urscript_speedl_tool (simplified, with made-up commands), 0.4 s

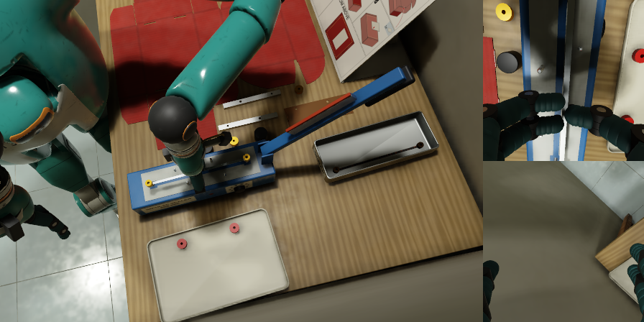R -360 544 50, -23 88 -42, 52 48 71, 126, tips 0 -75 146, 12 74 147, -12 74 147. L -126 727 246, 0 100 -1, 25 -1 -97, 0, tips 0 10 129, 12 -7 130, -12 -7 131. Base. Camera 829, -4 94 34, 100 5 0

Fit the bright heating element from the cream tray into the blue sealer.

right: speedl(in_tool([0.000, 0.000, 0.000, 0.00, 0.00, 0.00]), a=5)
right: rq_move(0)
right: set_thumb([0.000, 0.000, 0.000])
right: set_index([0.000, 0.000, 0.000])
right: set_middle([0.000, 0.000, 0.000])
left: speedl(in_tool([0.002, -0.013, 0.022, 0.00, 0.01, 0.02]), a=5)
left: rq_move(255)
left: set_thumb([0.000, 0.000, 0.000])
left: set_index([0.000, 0.000, 0.000])
left: set_middle([0.000, 0.000, 0.000])
set_base([0.000, 0.000, 0.000])
